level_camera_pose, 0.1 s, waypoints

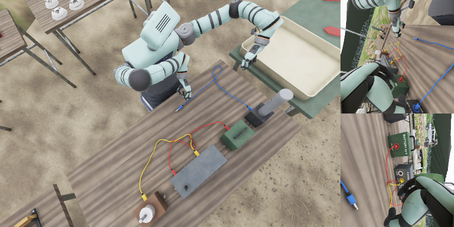R -10 796 401, -44 82 -37, 64 0 -77, 18, tips 14 18 91, 14 61 92, 6 36 62. L 343 691 504, 21 94 -27, 79 0 62, 19, tips 13 -17 90, 14 -61 92, 5 -37 62. Base. Camera 944, -9 93 35, 100 10 0
R498699350456582463564500423018t500500500i500500500m500500500 L586673376521594473579500562019t500500500i500500500m500500500 B500500500

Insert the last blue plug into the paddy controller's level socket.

R498714351457582463564499423018 Li499501500
